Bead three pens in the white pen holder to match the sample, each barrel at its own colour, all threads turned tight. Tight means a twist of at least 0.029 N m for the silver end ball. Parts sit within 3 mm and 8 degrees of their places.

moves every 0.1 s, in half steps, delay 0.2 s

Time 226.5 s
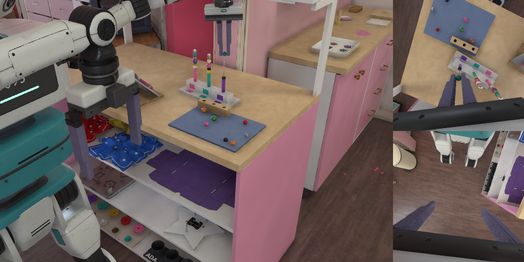C532 R455611403500600500556500583128e406551346 L525619572506600500401506511015e450570559

L500538500
L500552500
L500566500
L500560500
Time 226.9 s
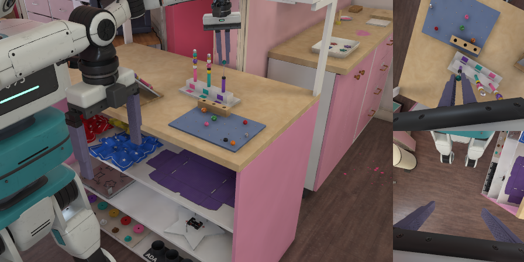C532 R455611403500600500556500583128e406551346 L525627571507600499401507511015e446569561

L500540500
L500518500
hold
L500500500
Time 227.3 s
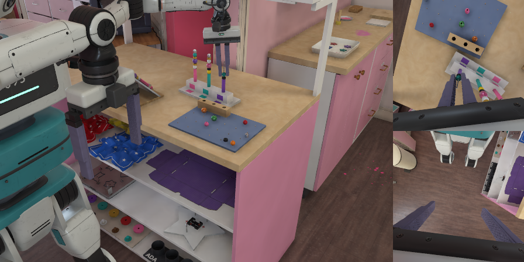C532 R455611403500600500556500583128e406551346 L525638571507600499401507511015e445570561

hold
L500500500500500500515
hold
hold
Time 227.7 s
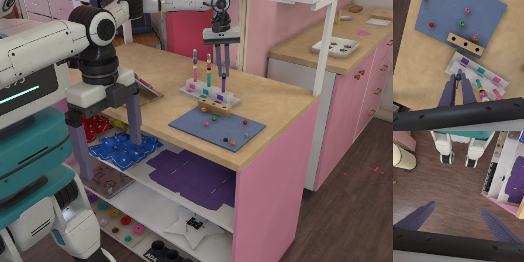C532 R455611403500600500556500583128e406551346 L525638571508600499401508511015e445570561

hold
L500500497
L498498480
L494498462
L485504451500508500500
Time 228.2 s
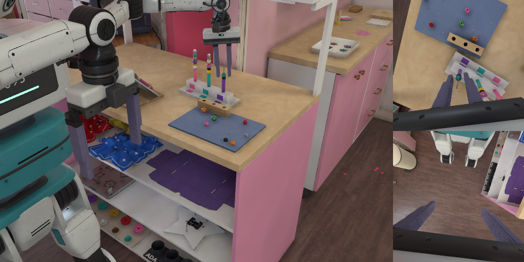C532 R455611403500600500556500583128e406551346 L525638571508600499401508511030e445570561

L476512446500520503500
L470524451499528504500
L464532462499534504500
L460534467501538506500
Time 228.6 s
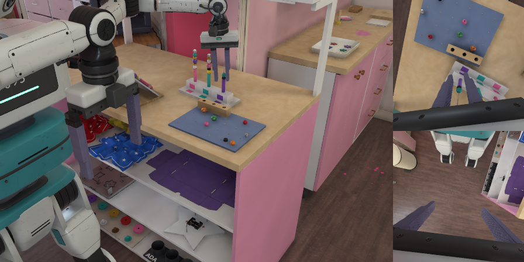C532 R455611403500600500556500583128e406551346 L522639561507600499402507518030e442568562

L461534469502538504500
L462536471502538504500
L461536472501538506500e488500503
L467530474501532506500e490504503
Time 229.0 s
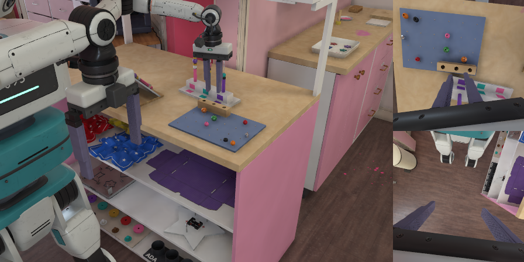C532 R455611403500600500556500583128e406551346 L513647553504600499410504544030e438566563

L476522482500524503500
L486512489502514501500
hold
hold
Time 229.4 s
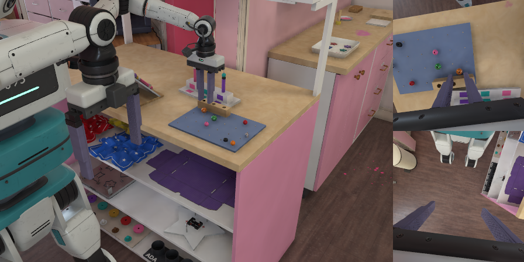C532 R455611403500600500556500583128e406551346 L506653548500600500423501564030e435566564

hold
hold
L499518502
L497536500
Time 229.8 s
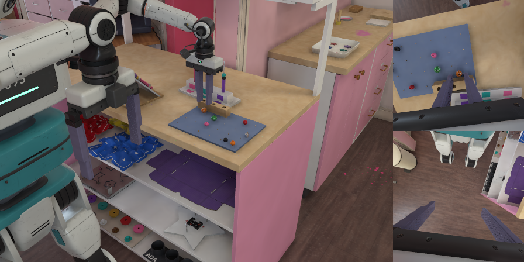C532 R455611403500600500556500583128e406551346 L506654548500600500425500566030e435566564

L497542500
L500538500
L500524500
L500508500
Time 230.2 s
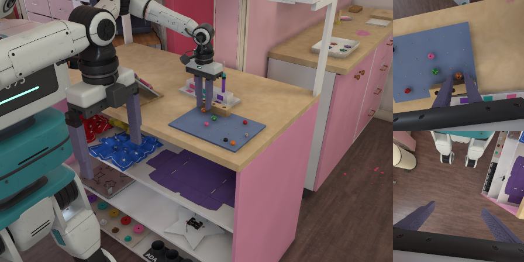C532 R455611403500600500556500583128e406551346 L505660548500600500425500566030e437566564

hold
hold
L500500500500500500487
hold
hold
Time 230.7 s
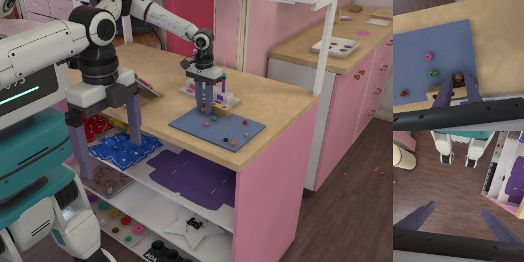C532 R455611403500600500556500583128e406551346 L505663548500600500425500566030e438567563

hold
L500492500
L500478500
L502454501500496500500
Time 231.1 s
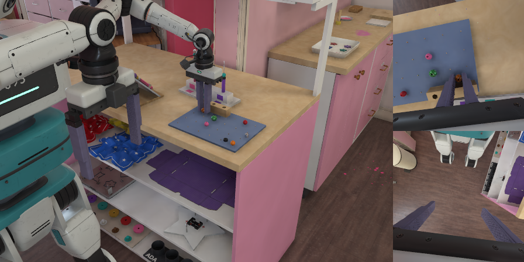C532 R455611403500600500556500583128e406551346 L505663548500600500425500566019e438567563

L503428502500488500500e482494504
L512416514500480500500e488498503
L524418531500474500500
L535424543499468502500
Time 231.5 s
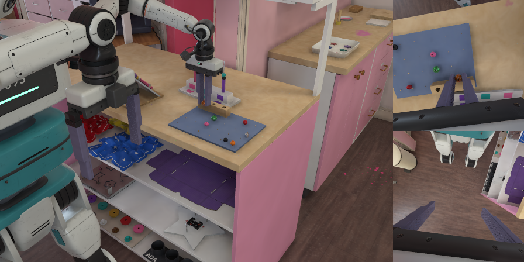C532 R455611403500600500556500583128e406551346 L506653548500600500422500563019e435565564

L539426548499466502500
L540426549500466500500
L540426549501468498500
L541428552503468500500
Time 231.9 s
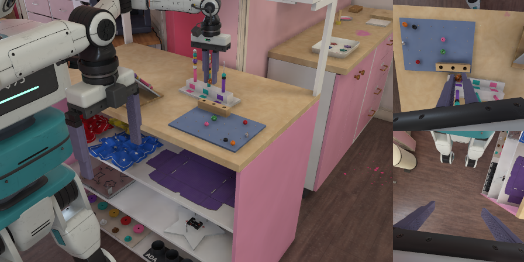C532 R455611403500600500556500583128e406551346 L512636556500600500410500543019e438565563

L541432552502468501500
L535446543500474500500
L525464530503482500500
L514480518503488500500e527502488
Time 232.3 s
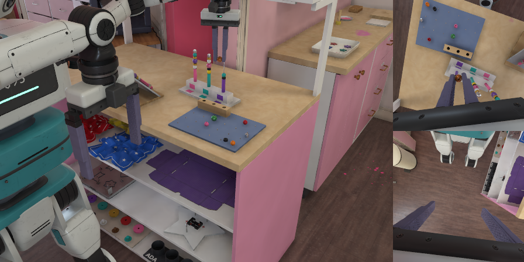C532 R455611403500600500556500583128e406551346 L521619567500600499402500520019e448567560

hold
hold
L502498501
hold
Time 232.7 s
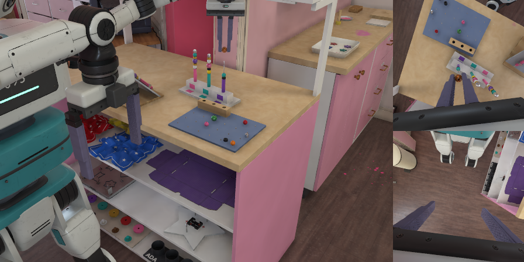C532 R455611403500600500556500583128e406551346 L524614572500600499401500510019e455569557

hold
L500518500
L500536500
L500542503
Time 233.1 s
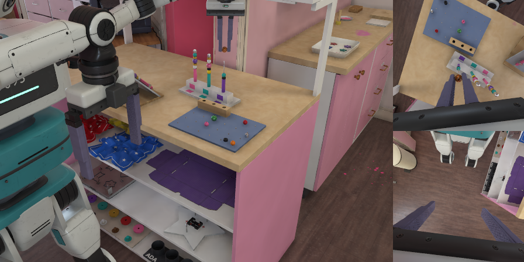C532 R455611403500600500556500583128e406551346 L525614572500600500401500510019e454569557

L502540501
L500548500
L498556499
L500552500
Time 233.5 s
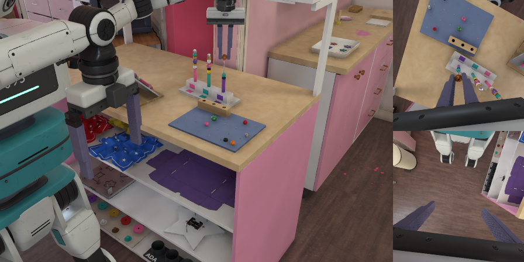C532 R455611403500600500556500583128e406551346 L525623572500600500401500510019e452569558

L500544500
L500526500
hold
hold
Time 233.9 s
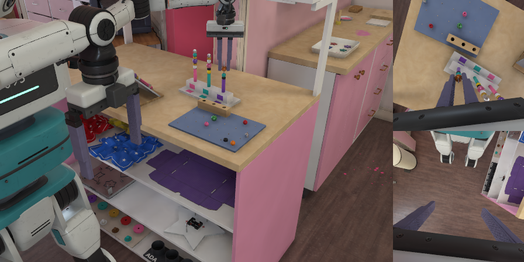C532 R455611403500600500556500583128e406551346 L525634572500600500401500510019e451569559

hold
L500502500500500500507
hold
hold
hold
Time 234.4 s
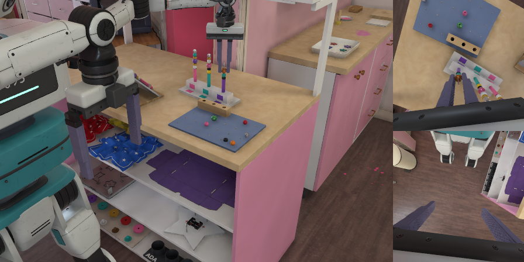C532 R455611403500600500556500583128e406551346 L525635572500600500401500510019e451569559

L500500497
L499496484
L497496468
L496500444500494500500
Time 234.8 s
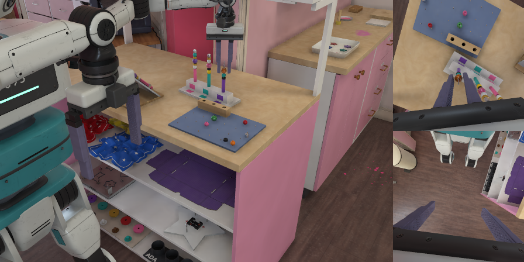C532 R455611403500600500556500583128e406551346 L525635572500600500401500510026e451569559

L493506424500484500500
L494516419500476500500
L496522424500470500500
L499526426497466500500
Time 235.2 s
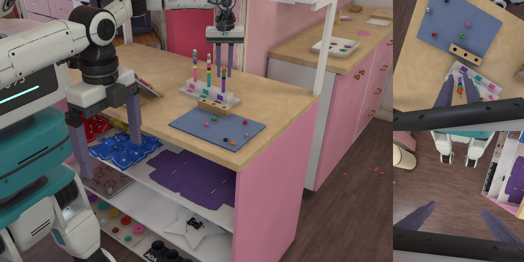C532 R455611403500600500556500583128e406551346 L524635560500600500400500505026e448567559

L498526428497464500500e512514497
L498526428500464500500
L498526428500466500500
L498526428498466499500
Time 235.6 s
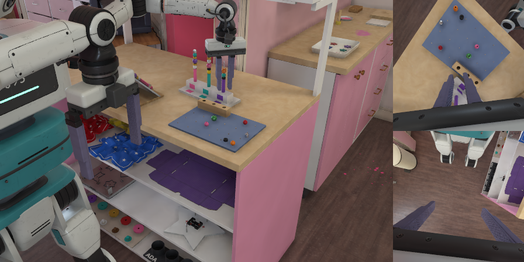C532 R455611403500600500556500583128e406551346 L523641544500600500402500480026e450568559

L497526429497466500500
L497526429499464502500
L498526428500464500500
L498526428498466499500
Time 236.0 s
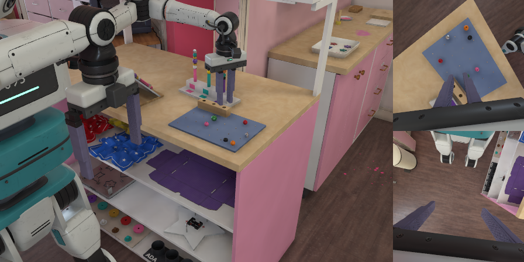C532 R455611403500600500556500583128e406551346 L522646528500600500410500455026e454571558

L498526428498466499500
L498526430500466500500
L499524433500468500500
L498518448500474500500
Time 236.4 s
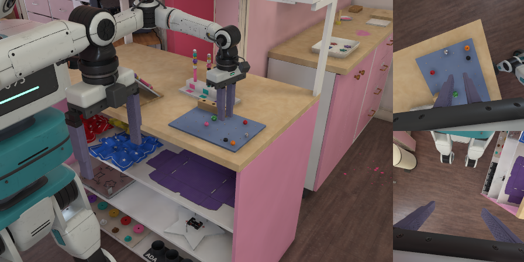C532 R455611403500600500556500583128e406551346 L522652512500600500425500433026e460577554

L498512463498482499500
L500506480498490499500
hold
hold
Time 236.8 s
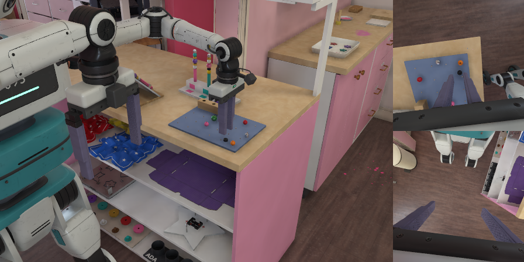C532 R455611403500600500556500583128e406551346 L521656500500600500440500420026e466583551

hold
L500514500
L502528501
L502534501
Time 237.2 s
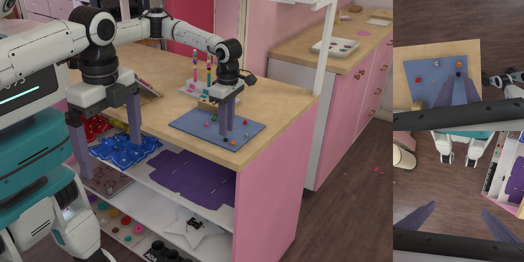C532 R455611403500600500556500583128e406551346 L521657499501600500441500419026e466583550

L500532500
L499520502
hold
hold
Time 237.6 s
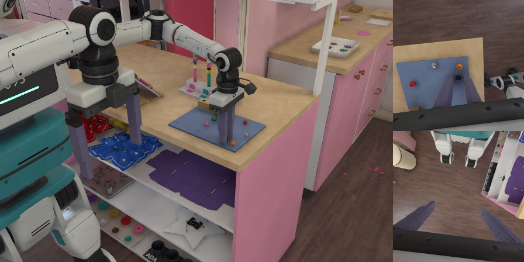C532 R455611403500600500556500583128e406551346 L521664500500600500441500419026e467585550

hold
L500500500500500500484
hold
hold
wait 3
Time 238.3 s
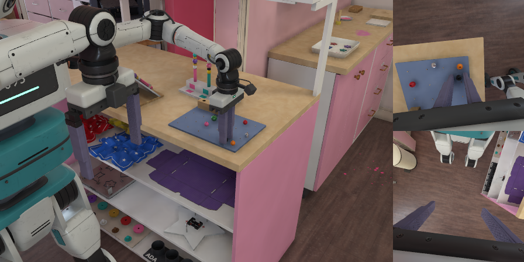C532 R455611403500600500556500583128e406551346 L522664500500600500441500419023e466585550

L500492500
L500476500
L500460510500504500500
L501448528500512500500
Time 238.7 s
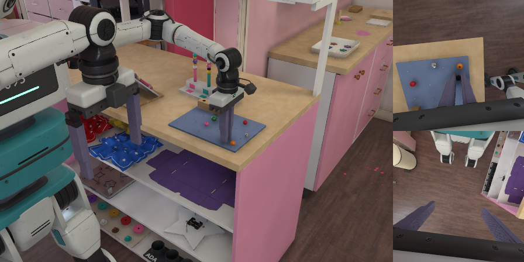C532 R455611403500600500556500583128e406551346 L521662500500600500441500419014e466584550

L502444550499522502500
L503446571500530503500
L503450581502534501500
L505452582500534500500
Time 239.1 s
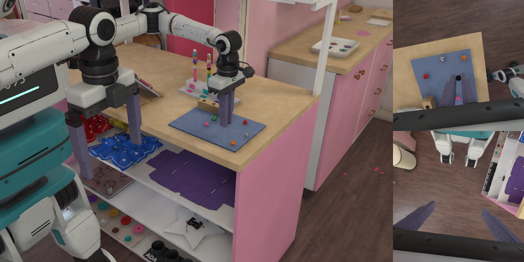C532 R455611403500600500556500583128e406551346 L522651508500600500432500427014e463580553

L503452581500534500500e467474517
L502452582500534500500e472480514
L503454584500534500500e477482510
L503454584502536501500e482486506
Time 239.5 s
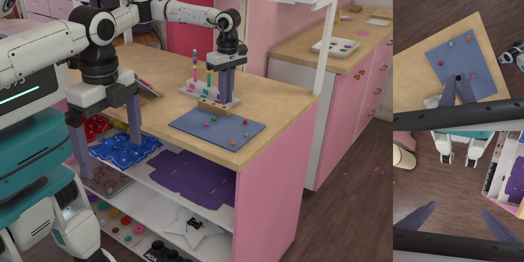C532 R455611403500600500556500583128e406551346 L523640526500600499415500447014e455572557

L503454584503536500500e482490506
L505454582501534498500
L503452581500534500500
L503452584502534501500
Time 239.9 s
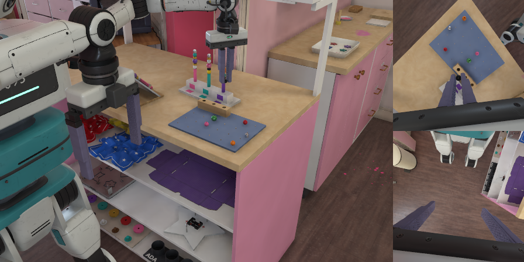C532 R455611403500600500556500583128e406551346 L524630544500600499404500471014e450569559

L503454584503536500500
L505454582503534500500
L503462568503528500500
L502476547503522500500
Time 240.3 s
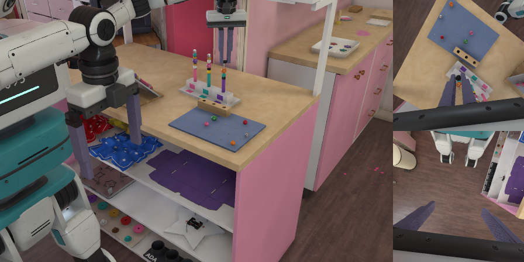C532 R455611403500600500556500583128e406551346 L524619562500600499400500497014e451568559

L502486527503514500500e512494494
L501494511e505492496
Le503496500
hold
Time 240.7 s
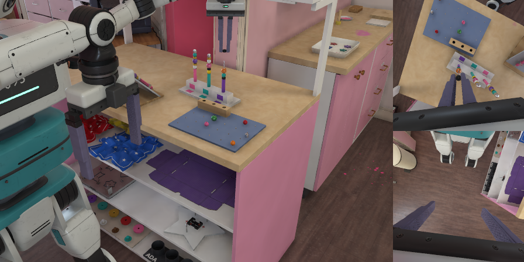C532 R455611403500600500556500583128e406551346 L525614571500600500401500511014e454569557

hold
L500516500
L500530500
L498536499
L498538499
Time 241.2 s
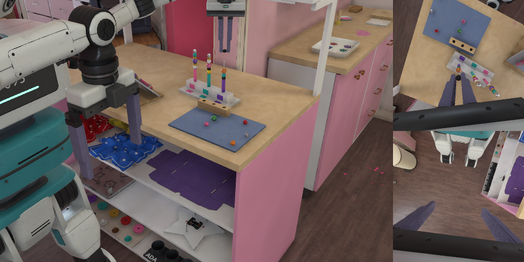C532 R455611403500600500556500583128e406551346 L525616572500600500401500511014e454568557

L500538500
L500536500
L500536500
L500532500
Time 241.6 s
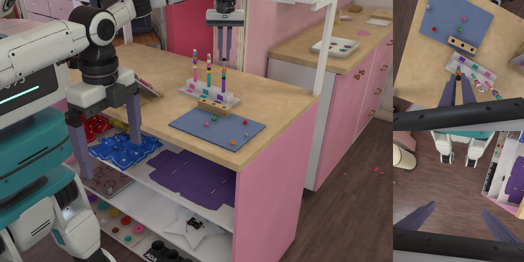C532 R455611403500600500556500583128e406551346 L525624572500600500401500511014e451568558

L500518500
hold
hold
L500500500500500500511
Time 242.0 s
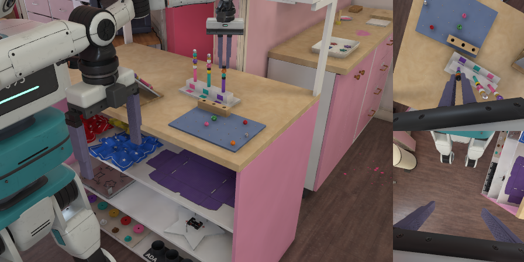C532 R455611403500600500556500583128e406551346 L525630571500600500401500511014e451568559

hold
hold
hold
hold
L499500489
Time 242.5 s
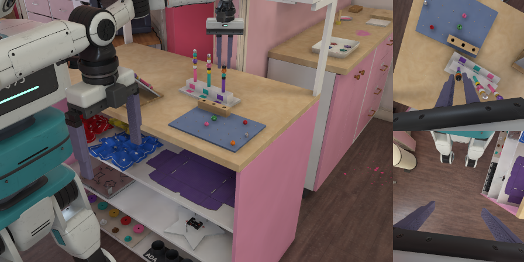C532 R455611403500600500556500583128e406551346 L525630571500600500401500511025e451568559

L498498476
L499500459
L502506438
L514522427
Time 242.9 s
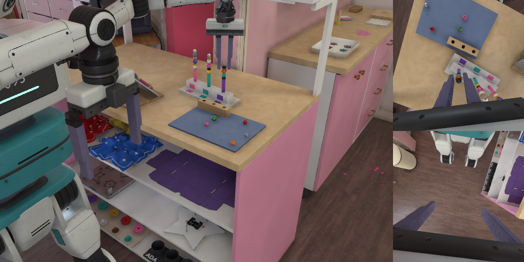C532 R455611403500600500556500583128e406551346 L524630569500600500401500511025e450568559

L525540426
L532554426
L535556426
L535554426
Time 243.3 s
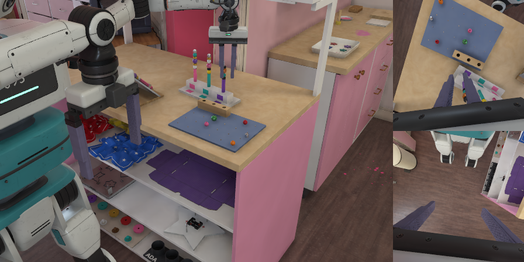C532 R455611403500600500556500583128e406551346 L527635554500600500401500511025e452569558

L536554427
L535554429
L533552432
L526540447
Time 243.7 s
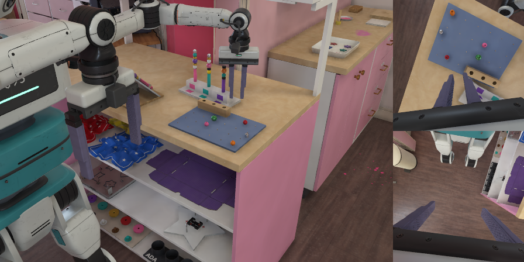C532 R455611403500600500556500583128e406551346 L535647538500600500401500511025e461577554

L517526465
L508512483
L502504494
hold
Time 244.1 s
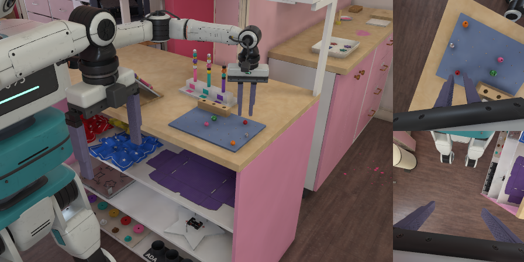C532 R455611403500600500556500583128e406551346 L540656526500600500401500511025e468586548

hold
L499514502
L499528502
L500532500
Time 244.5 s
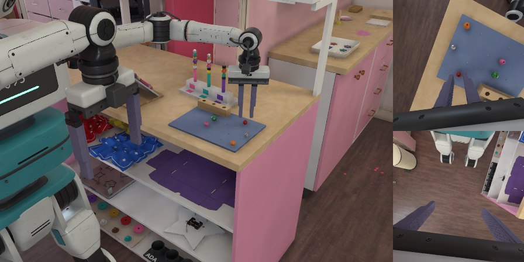C532 R455611403500600500556500583128e406551346 L541656525500600500401500511025e469586548

L500530500
L500518500
hold
hold
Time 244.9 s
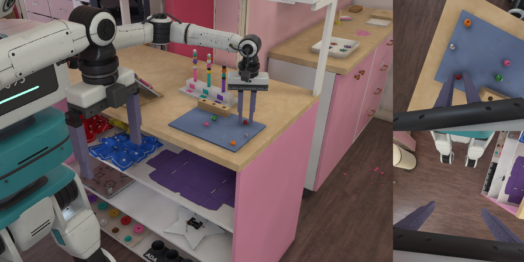C532 R455611403500600500556500583128e406551346 L540663526500600500401500511025e469587547

L500500500500500500487
hold
hold
hold
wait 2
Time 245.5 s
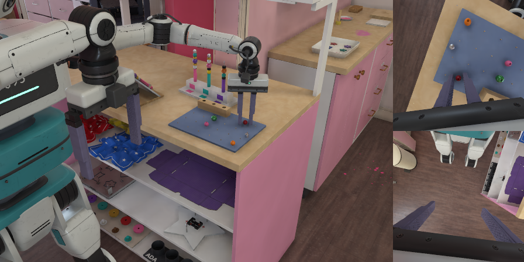C532 R455611403500600500556500583128e406551346 L540664526500600500401500511019e469587547

L500496500
L500486500
L500470503
L495452516
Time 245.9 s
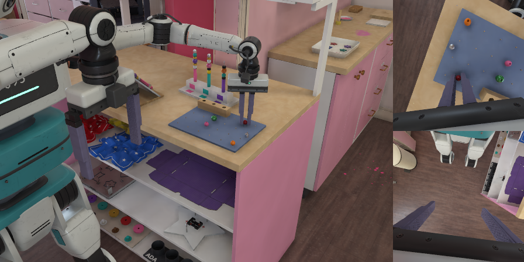C532 R455611403500600500556500583128e406551346 L540663526500600500401500511014e469587547

L488440531
L481434551
L478434564
L475436572
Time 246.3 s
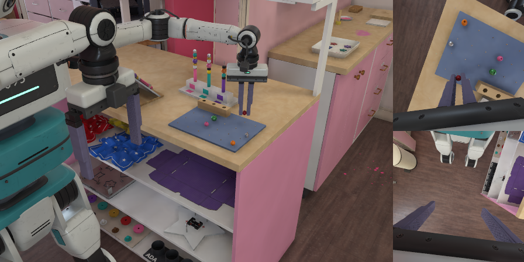C532 R455611403500600500556500583128e406551346 L539654529500600500401500511014e467584550

L474438573
L475436572
L475436572e477484513
L474438573
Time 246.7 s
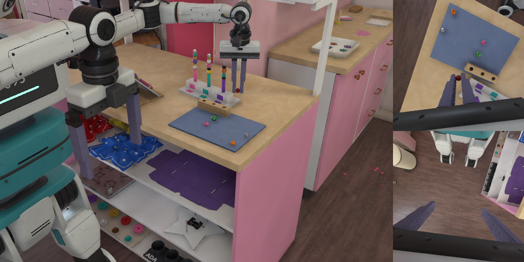C532 R455611403500600500556500583128e406551346 L534639544500600500401500511014e459575555

L474438573
L476440570
L478446564
L483460548
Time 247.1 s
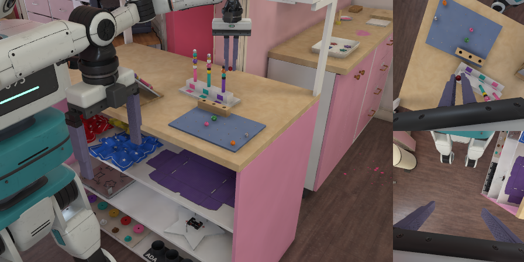C532 R455611403500600500556500583128e406551346 L528625560500600500401500511014e454571557

L488476531
L496490515
L499496504
hold
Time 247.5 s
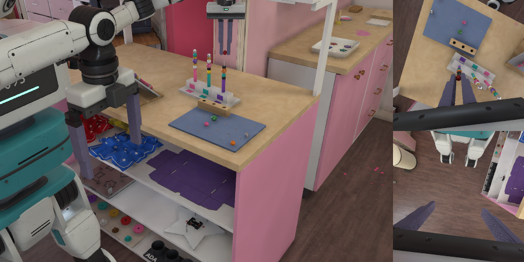C532 R455611403500600500556500583128e406551346 L525616571500600499401500511014e454570557

hold
L500518500
L499536502
L499540502
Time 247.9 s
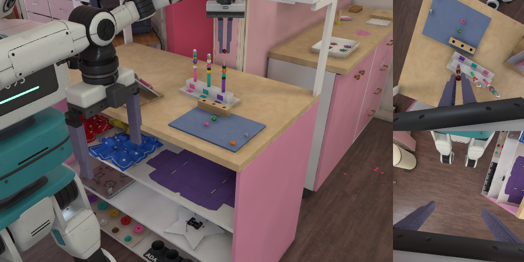C532 R455611403500600500556500583128e406551346 L525616571500600500401500511014e454570557

L500536500
L501536498
L500534500
L500520500
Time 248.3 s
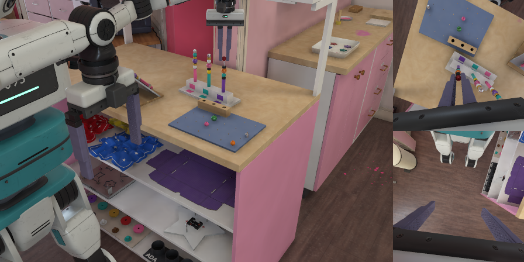C532 R455611403500600500556500583128e406551346 L524624572500600500401500511014e452569558

L500506500
hold
hold
L500502500500500500507
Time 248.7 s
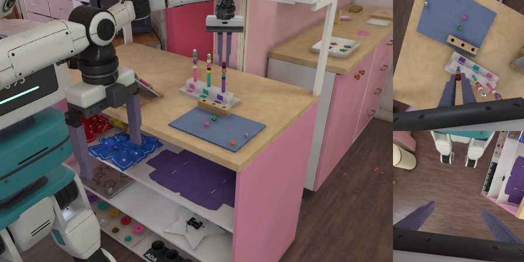C532 R455611403500600500556500583128e406551346 L524628572500600500401500511014e451569559

hold
hold
hold
hold
